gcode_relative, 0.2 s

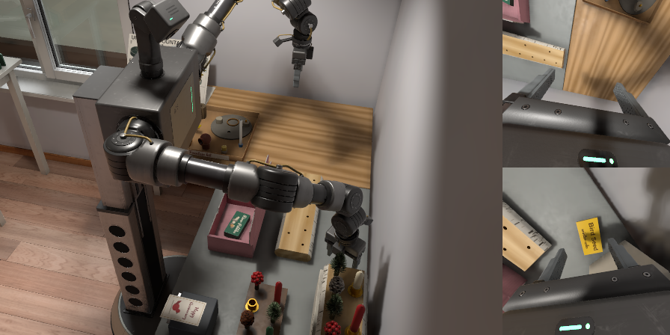R 662 -159 113, 7 11 -99, 86 -51 0, 77. L 435 415 406, 0 0 -100, 0 100 0, 110. Base. Camera 520 -1058 1229, -13 74 -66, 98 19 2

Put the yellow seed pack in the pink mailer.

T1 G91 G1 X3.4 Y0.1 Z-10.6
